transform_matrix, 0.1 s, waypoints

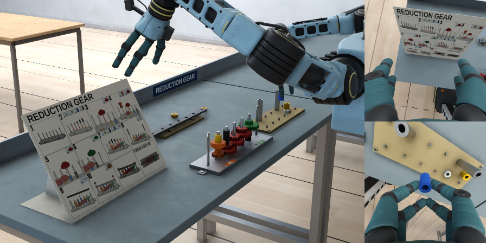R 461 -378 119, -14 -9 -99, 46 -89 1, 14, tips 18 -15 130, 19 15 131, -19 7 128, -19 -4 127. L 487 464 402, 47 6 -88, 13 -99 0, 112, tips 19 66 131, 19 -66 131, -19 -66 131, -19 66 131. Base. Camera -375 1531 733, 53 -78 -34, -83 -56 0
right matrix: 0.874 0.464 -0.145 0.461 0.455 -0.886 -0.088 -0.378 -0.169 0.011 -0.986 0.119; gripper: 0.014; thumb: 0.018 -0.015 0.130; index: 0.019 0.015 0.131; middle: -0.019 0.007 0.128; ring: -0.019 -0.004 0.127
left matrix: 0.874 0.135 0.466 0.487 0.119 -0.991 0.064 0.464 0.470 0.000 -0.882 0.402; gripper: 0.112; thumb: 0.019 0.066 0.131; index: 0.019 -0.066 0.131; middle: -0.019 -0.066 0.131; ring: -0.019 0.066 0.131
base: 0.000 0.000 0.000

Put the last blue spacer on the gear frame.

right matrix: 0.887 0.435 -0.155 0.458 0.428 -0.900 -0.077 -0.269 -0.173 0.002 -0.985 0.152; gripper: 0.000; thumb: 0.018 0.000 0.125; index: 0.019 -0.008 0.120; middle: -0.019 -0.005 0.121; ring: -0.019 0.007 0.121
left matrix: 0.873 0.132 0.469 0.487 0.117 -0.991 0.061 0.465 0.473 0.001 -0.881 0.402
